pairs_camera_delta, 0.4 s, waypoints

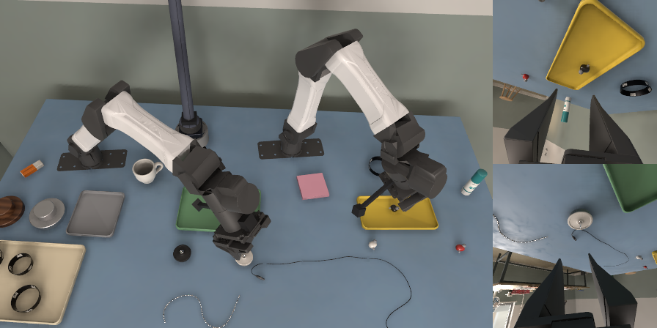R -12 195 849, 45 78 43, 55 -62 56, 43. L 386 90 930, 56 37 74, -30 -74 60, 54. Camera 882, 0 -60 -80

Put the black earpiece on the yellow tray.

R: position x=+0 y=+0 z=+0 | L: position x=-29 y=-9 z=-18 rotation rx=+1.2 ry=-0.9 rz=+0.8
